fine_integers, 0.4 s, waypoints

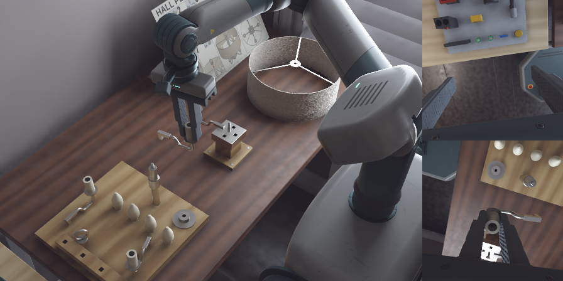R 508 -128 259, -6 -5 -100, 99 14 -7, 21. L 387 489 358, 0 0 -100, 0 -100 0, 128. Base. Camera -60 542 1127, 42 -56 -71, -79 -61 0
50842,-12815,25856,-20491,-23554,1219,2132,38738,48884,35809,31376,23,-15,12800,0,0,0

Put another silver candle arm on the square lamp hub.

45365,-27933,26690,-21689,-22595,1984,9,38749,48854,35831,31400,23,-17,12800,0,-1,-2
